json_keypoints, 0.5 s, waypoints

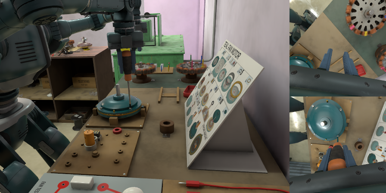R 442 -3 192, 0 0 -100, 94 33 0, 29. L 407 349 196, 0 0 -100, 82 58 0, 30. Base. Camera 616 -747 386, -15 92 -36, 99 14 -5
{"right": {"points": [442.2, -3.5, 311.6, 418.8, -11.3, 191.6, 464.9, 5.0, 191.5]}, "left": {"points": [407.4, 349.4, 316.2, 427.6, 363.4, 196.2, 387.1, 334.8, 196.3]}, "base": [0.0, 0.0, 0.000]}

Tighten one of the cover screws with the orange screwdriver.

{"right": {"points": [442.0, -3.3, 311.0, 440.2, -13.2, 191.0, 442.9, 6.6, 191.0]}, "left": {"points": [407.1, 349.2, 316.4, 427.3, 363.5, 196.4, 386.9, 334.8, 196.4]}}
